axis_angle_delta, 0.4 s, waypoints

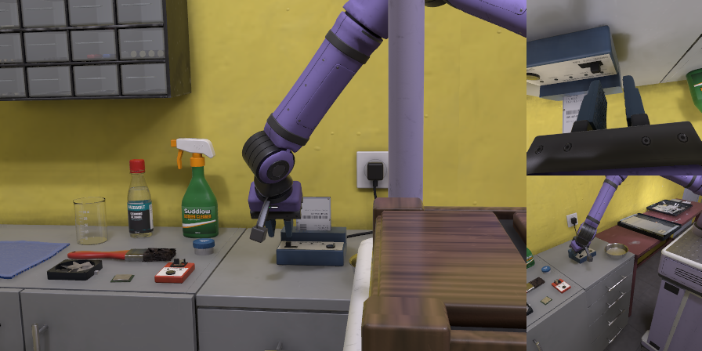R 758 459 73, 58 -1 -82, 0 100 -1, 24. Camera -556 252 413, 97 18 -18, 17 -98 -3

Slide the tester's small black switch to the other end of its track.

position: -0.1 0.3 -0.2; rotation: 0.36 0.93 0.01 0.7; gripper: 0.0
